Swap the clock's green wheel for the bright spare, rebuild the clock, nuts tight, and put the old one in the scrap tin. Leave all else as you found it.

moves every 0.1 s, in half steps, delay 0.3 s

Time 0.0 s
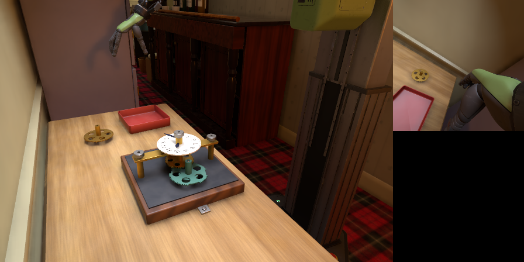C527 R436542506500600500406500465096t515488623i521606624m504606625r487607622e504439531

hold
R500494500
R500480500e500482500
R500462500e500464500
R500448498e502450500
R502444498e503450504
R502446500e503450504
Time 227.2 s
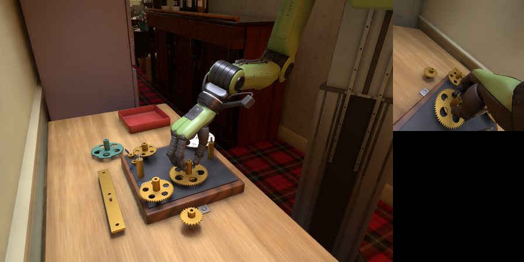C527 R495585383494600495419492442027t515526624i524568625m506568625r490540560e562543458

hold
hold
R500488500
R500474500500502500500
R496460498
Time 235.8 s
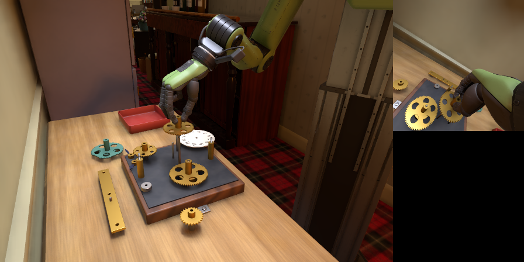C527 R488561395493600495407492465006t514536624i523558625m506556625r489543556e548537469

R500544500500492500500
R500544500498494500500
R500544500498494500500
R500544500500494500500
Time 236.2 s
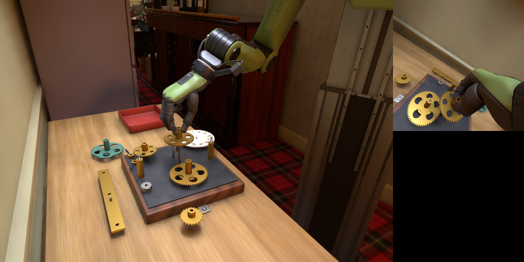C527 R488569395493600495408492461006t514536624i523558625m506556625r489543556e551538470

R500540500500494500500
R500532500
R500524500500496500500
hold
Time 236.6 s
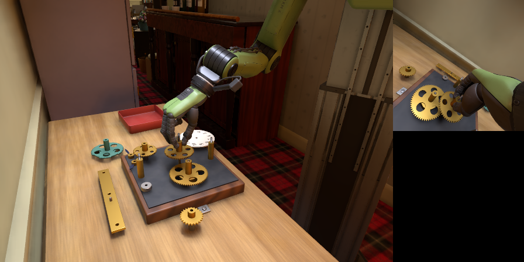C527 R488578395493600495410492457006t514536624i523558625m506556625r489543556e554538470

hold
hold
R502500500t500506498i500496498m500497498
Rt500501500i500500501m500499500
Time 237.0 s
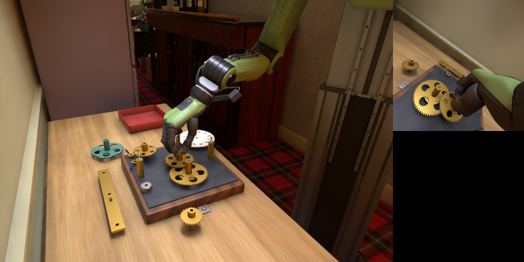C527 R488584395493600495411492455006t514536624i523558625m506556625r489543556e556539470

Rt500499500i500502500m500502500
Rt500497500i499503500m500503500
R500500500t500496500i499504500m500504500
Rt500492500i500508500m500510500r500499502
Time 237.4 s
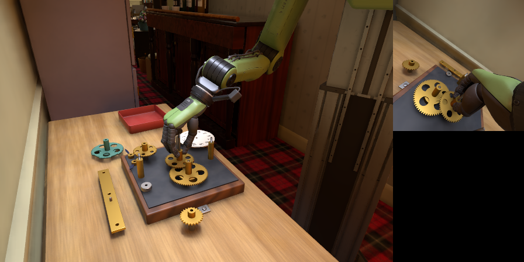C527 R488584395493600494411491455007t514535624i524558625m506557625r489543556e556539470

Rr500499505
Rt501495500
Rr501499506
Rr501499505
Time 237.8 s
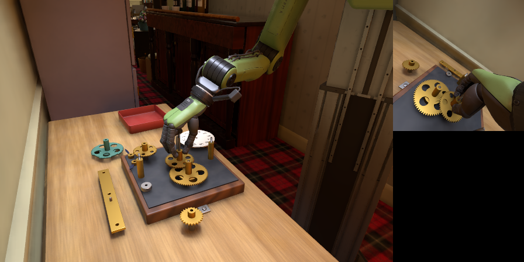C527 R488584395493600494411491455017t514531624i523563626m506562626r489542556e556539470

Rr501499505
hold
hold
R500488500500502500500
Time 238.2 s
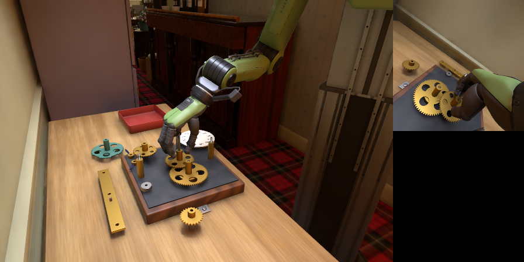C527 R488584395493600494411491455027t515526624i524568625m506568626r490541563e556539470

R498474500500504500500
R494462499500506500500
R488460502500510500500
R470470510500514500500
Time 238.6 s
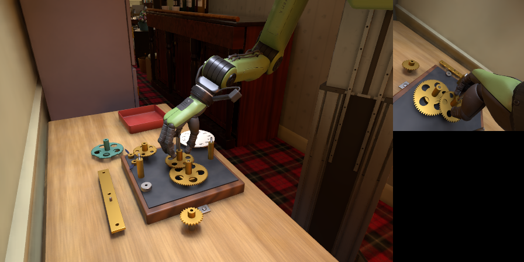C527 R488583395493600495411492455027t515526624i524568625m506568626r490540566e556539470

R453486518502520498500
R437498522502524498500
R426502525502528498500
R428506525502526498500
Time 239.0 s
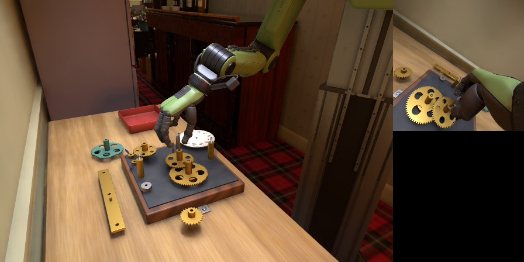C527 R485576396493600495408491461027t515526624i524568625m506568626r490540566e551537470

R436508524504522499500
R453508518502516498500
R468506512502510500500
R485502508500506500500
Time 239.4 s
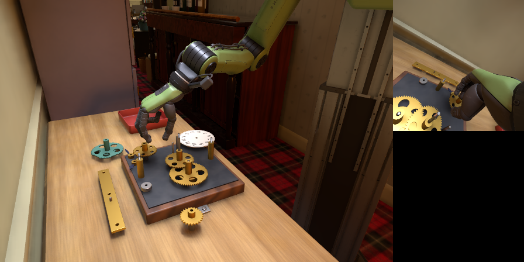C527 R472576401494600497403494478027t515526624i524568625m506568626r490540566e542535468

hold
hold
R500500500
R500502500
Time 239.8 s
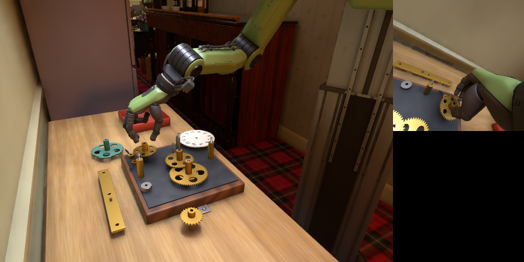C527 R464578403495600499401495487027t515526624i524568625m506568626r490540566e538534466

R500512500500498500500
R500522500500494500500
R500528500500494500500
R500524500500494500500
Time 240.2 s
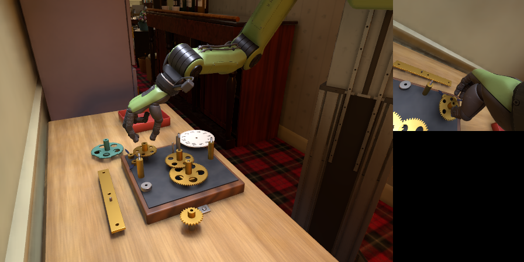C527 R464578404495600499401495487027t515526624i524568625m506568626r490540566e538534466

R500514500
R500506500
hold
hold
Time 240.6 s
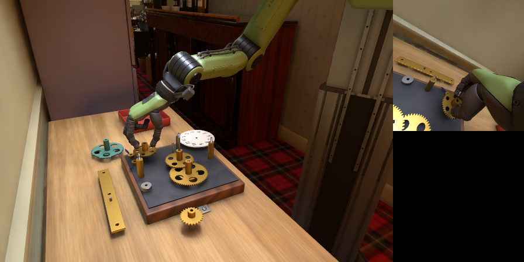C527 R464583404495600499402495483027t515526624i524568625m506568626r490540566e539535466

Rt500503501i500495500m500495500
Rt500504501
Rt500504500i500495500m500494500
Rt500506500i500494500m500494500
Rt500506500i500495500m500494500
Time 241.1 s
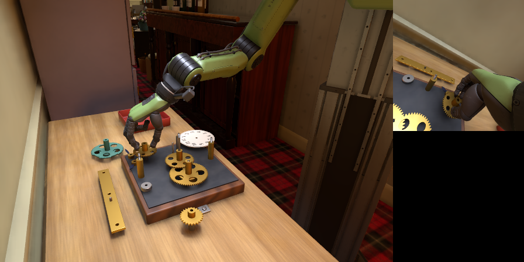C527 R464584404495600499402495483026t515526624i524567626m506567626r490540566e539535466

Rt500505500i500494500m500494500
Rt500506500i500494500m500494500
Rt500501499i500499499m500494499
Rt500507498i499497499m500497498
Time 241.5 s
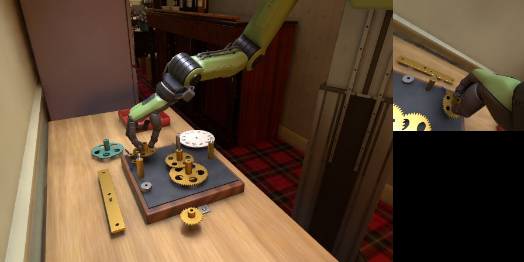C527 R464584404495600499402495483013t515532625i524560626m506560626r490540566e539535466

Rt501513496i499495498m500496497r500500497
Rt501517495i499494498m500496497
Rt501512496
R502496500r500500497
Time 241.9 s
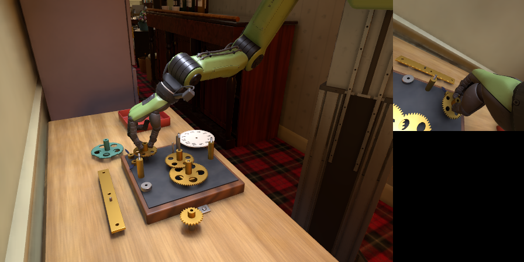C527 R464583404495600499402495483009t515533625i524558625m506555626r490540566e539535466

R500488500500502500500t501511496
R502474500500504500500r500500497
R512460500500506500500t501512496m500494497r500500497
R526452501
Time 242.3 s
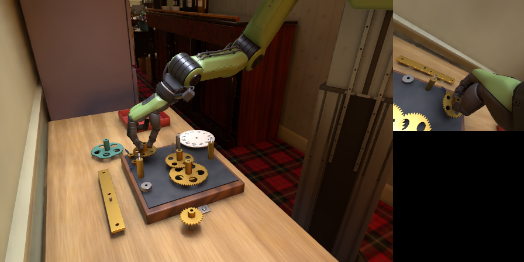C527 R464583404495600499402495483007t515536624i524558626m506557625r490540563e539535466

R544450502i498493498r500501497
R560454504500496500500t501514495i498493497m499493497
R566466504500492500500t502515495i498492497
R560480506500490500500r499501499
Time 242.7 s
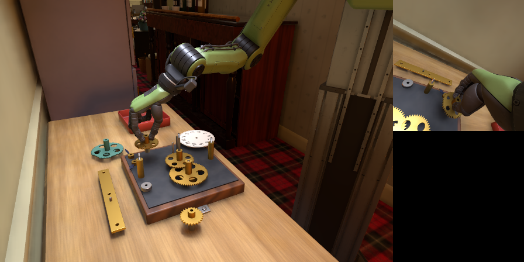C527 R467576404495600499401495486007t515536624i524558626m507556625r490540559e539534468

R546494502500490500500
R532502500500490500500r499501499
R518504498
hold
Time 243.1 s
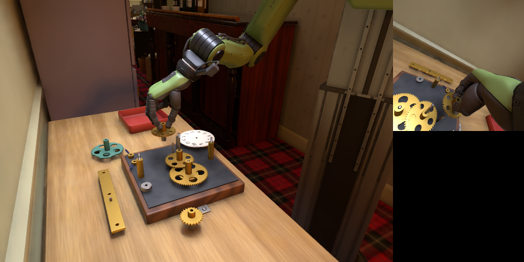C527 R479569405494600499402494482006t515536624i524558625m506556625r490542557e543533474

hold
hold
hold
hold
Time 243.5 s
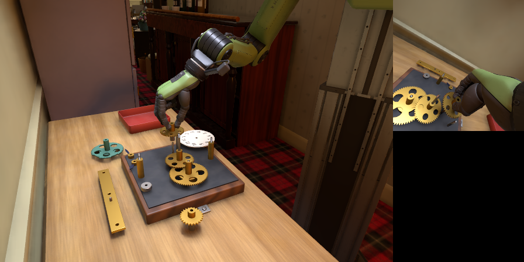C527 R483569405495600498403494477006t515536624i524558625m506556625r489543556e546533477

R500502500500498500500
R500506500498498502500
R502510500498498502500
R502510500498496502500
R502510500
R500508500500498500500
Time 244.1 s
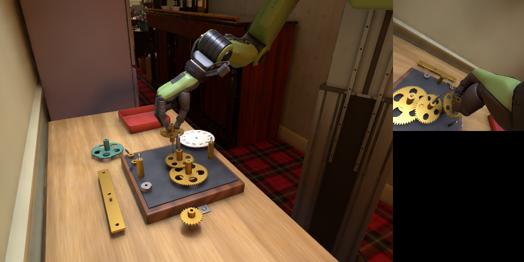C527 R483570405494600497403494476006t515536624i524558625m506556625r489543556e546533477

R500506500
hold
hold
hold
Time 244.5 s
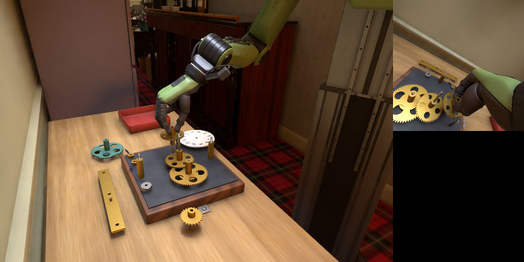C527 R483572405494600497404493475006t515536624i524558625m506556625r489543556e547533478

R500512500500496500500
R500526500500492500500
R502538500500490502500
R502542500500488502500t500515495r500501500
R502540500500490502500
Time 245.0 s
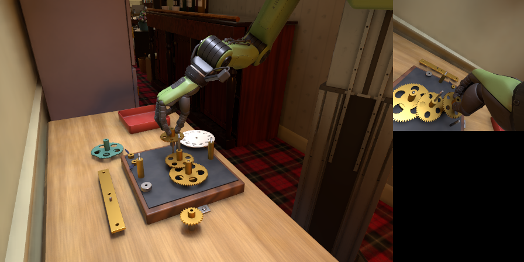C527 R483574405494600497404493473006t515536624i524558625m506556625r489543556e547533478

R500530500500494500500
R500516500
R500504500500498500500
hold
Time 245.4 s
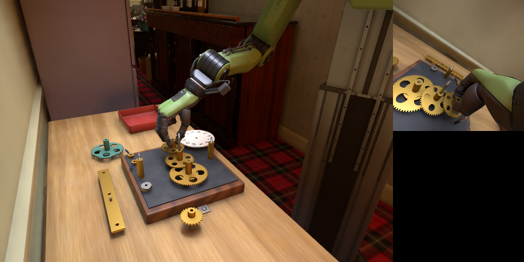C527 R483583405493600496406492466006t515536624i524557625m506556625r489543556e550534478

hold
hold
hold
hold
R500502500
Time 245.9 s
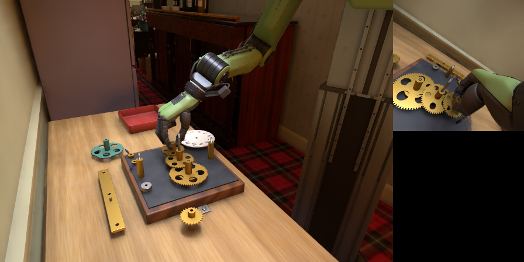C527 R483584405493600496407492465006t515536624i524557625m506556625r489543556e551534478

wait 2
Rt501511497i499494498m500495498
Rt500504499i500498499m500498499
Rt500499500i500501500m500501500
Rt500498500i500502500m500502500
Rt500497500i499503500m500503500
Rt500496500i500504500m500504500
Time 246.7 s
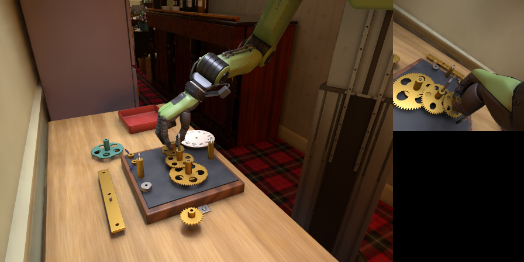C527 R483584405493600496407492465007t515535624i524558625m506557626r489543556e551534478

Rt500492500i500509500m500510500r500498504
Ri500507500m500508500r501497506
Rr501497507
Rr500499505
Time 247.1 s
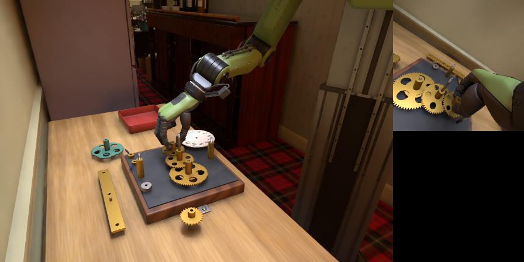C527 R483584405493600496407492465015t515531624i524562625m506561626r489543556e551534478

Rr500500504
Rr500500503
hold
hold
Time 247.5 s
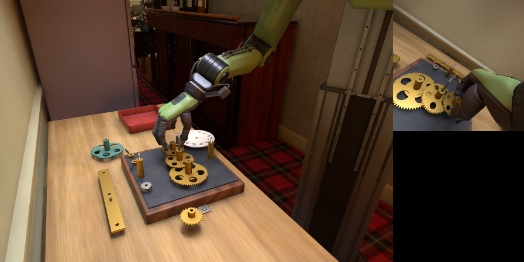C527 R483584405493600496407492465027t514526624i524568625m506568626r490540564e551534478

R500486498500502500500
R501472496500504500500
R504454486500504500500
R506442472500504500500
R510434457500500498500
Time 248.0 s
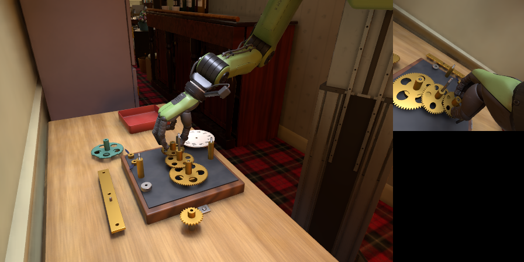C527 R483583405493600496406492465028t514525624i524568625m506568626r490540566e551534478

R513438443502494498500
R517460432502486498500
R518486424500478498500
R521516414500472498500
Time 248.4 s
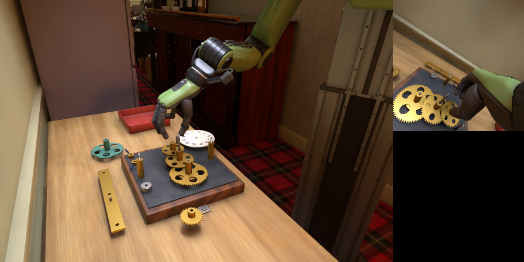C527 R484572400493600497406493468028t514525624i524568625m506568626r490540566e549535474

R522536408502468498500
R524548406502466498500
R524550406500468498500
R524550406500472498500
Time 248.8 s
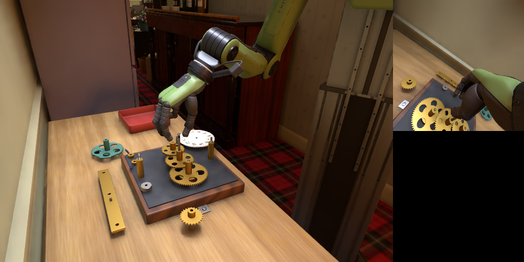C527 R488568385495600497411494454028t514525624i524568625m506568626r490540566e552541458

R522546410500474498500
R520540422500476500500
R516534436500482500500
R514524453500488500500
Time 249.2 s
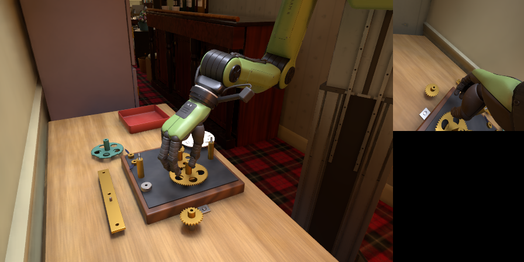C527 R493578366497600498423496436028t514525624i524568625m506568626r490540566e557543440

R510516467500492500500
R504508482500496500500
R503502492500498500500
hold
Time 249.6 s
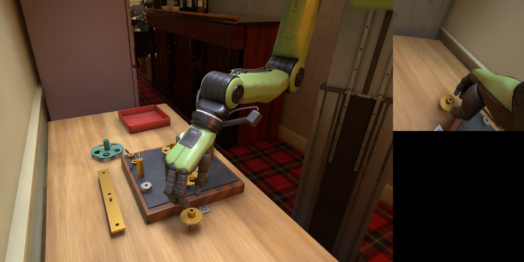C527 R496586352498600498433497426028t514525624i524568625m506568626r490540566e559542429

hold
R500510502
R500520502
R500524502
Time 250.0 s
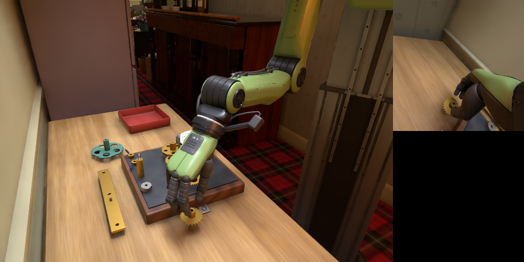C527 R497586350498600498435497424028t514525624i524568625m506568626r490540566e559542427

R500522502
R500514500
hold
hold
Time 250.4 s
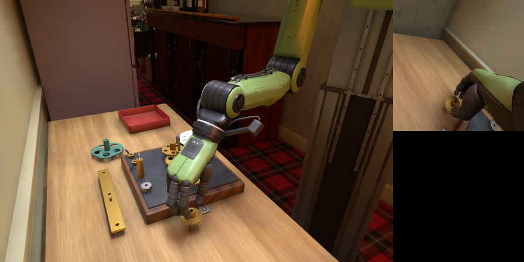C527 R497590350498600498435497424028t514525624i524568625m506568626r490540566e559542427

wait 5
Rt501506500i500495500m500495500
hold
Ri500495500m500494500
Rt500504500i500495500m500494500
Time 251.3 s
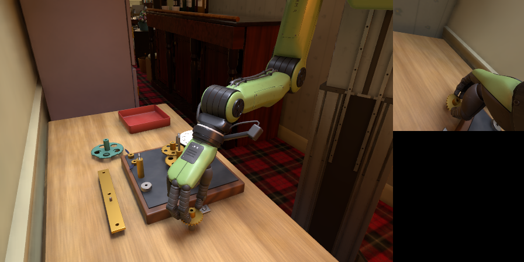C527 R497591350498600498435497424028t514525624i524568625m506568626r490540566e559542427

Rt500504500i500495500m500494500
Rt500504500i500495500m500494500
Rt500505500i500494500m500494500
Rt500503499i500498499m500498499
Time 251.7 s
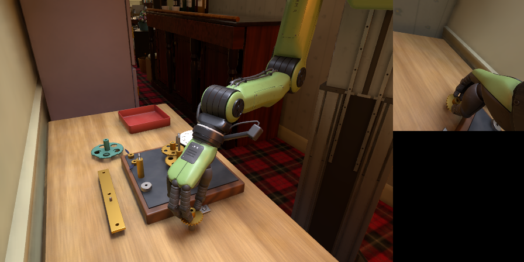C527 R497591350498600498435497424016t515531624i524562626m506561626r490540566e559542427

R498500500t500508497i499497498m500497497r500500498
Rt501514495i498495497m500495496r500500497
Rt501515495i498494498m500494497
Ri499492498r500500497
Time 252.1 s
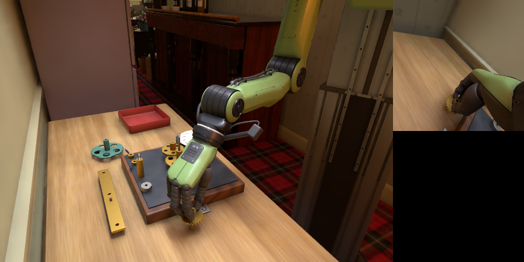C527 R497591350498600498435497424009t515533625i524558626m506556626r490540566e559542427

R500490500t501513496r500500497
R502478500t501512496i499491497
R502464500t501512496i498490496r500500497
R500454500
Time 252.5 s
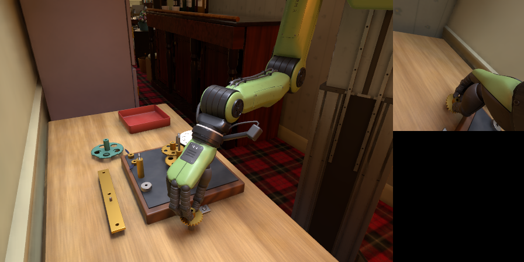C527 R496591350498600498435497424007t515536624i524559626m506556625r490540563e559542427

R498446512500504500500t502513496r500501497
R494444530500508500500
R491444551500514500500
R489444571500520500500r500501498
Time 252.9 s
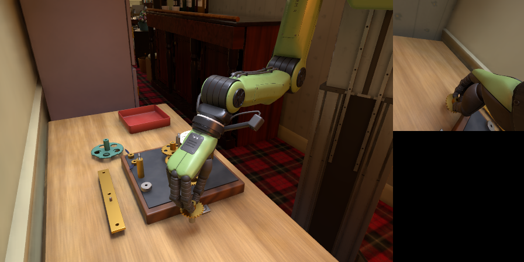C527 R496585350498600498435497424006t515536624i524559625m506554624r490540559e559542427

R487444585500524500500
R484444591502528500500
R484444591502532498500
R484442591500534498500
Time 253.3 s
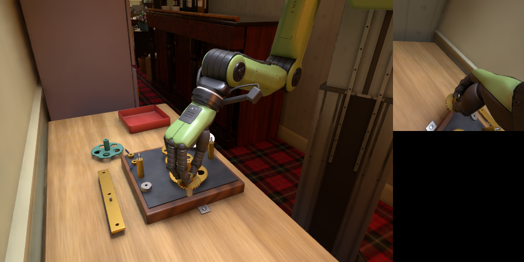C527 R495573360498600498428497431006t515536624i525559625m506554624r490541557e558543434

R483446589500536500500
R483454587502538500500
R485468583502538500500
R486484579500536500500
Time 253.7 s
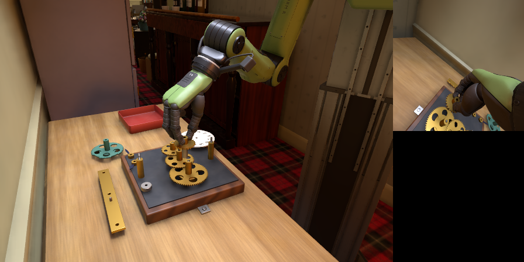C527 R492562378498600498415497448006t515536624i525559625m506554624r490542556e552542449

R486510577502532500500t504513496i497489497m500497499r500501500
R486538579502528500500
R486554575500524500500
R490556565500516500500
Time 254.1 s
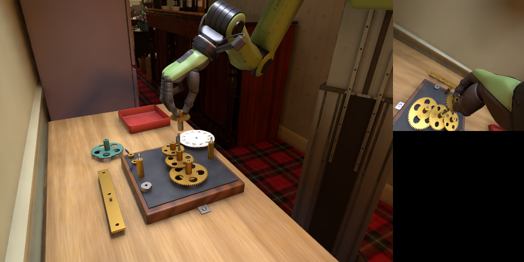C527 R489555395497600499404497472006t515536624i525559625m506554624r490542556e545538464

R492544547500510500500
R494532531502506500500
R495518520
R499508508
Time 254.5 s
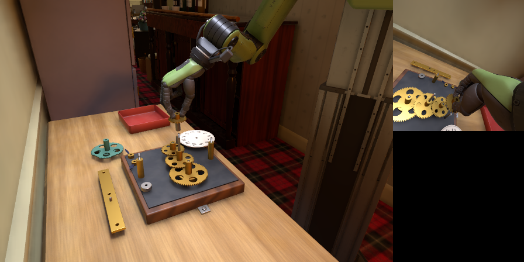C527 R486564410497600499401497489006t516536624i524560626m506554624r490543556e544531480

hold
hold
Rt501513495i498488495m500498499
hold
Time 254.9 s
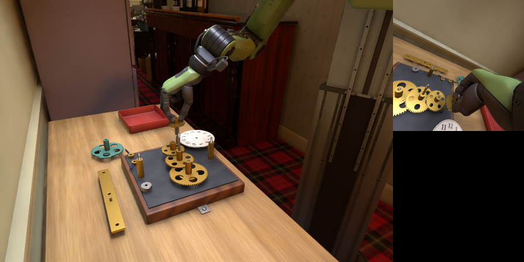C527 R485569415497600500400497491006t516536624i524560626m506554624r490543556e545529484

hold
hold
hold
R502500500498498502500
